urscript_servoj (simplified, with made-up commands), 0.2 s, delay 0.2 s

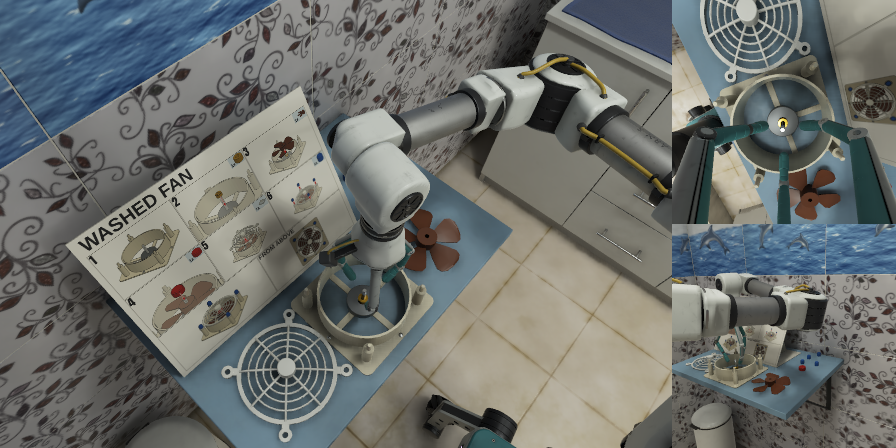R joints 84 33 -76 103 -97 100 -53, 480 -52 64, 0 0 -100, 52 -86 0, 53, tips 0 -33 199, 29 17 199, -28 16 199. Torso joints 313. Base. Camera 347 270 829, 28 -44 -85, -83 -56 2
servoj([1.4600, 0.5828, -1.3280, 1.7950, -1.6901, 1.7425, -0.9318])
rq_move(178)
set_thumb([0.000, -0.033, 0.199])
set_index([0.029, 0.017, 0.199])
set_middle([-0.028, 0.016, 0.199])
set_torso([0.313])
set_base([0.000, 0.000, 0.0000])

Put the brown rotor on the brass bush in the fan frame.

servoj([1.4476, 0.8352, -1.2848, 1.9187, -1.6454, 1.7497, -1.0569])
rq_move(162)
set_thumb([0.000, -0.038, 0.199])
set_index([0.033, 0.019, 0.199])
set_middle([-0.032, 0.019, 0.199])
set_base([0.000, 0.000, 0.0001])
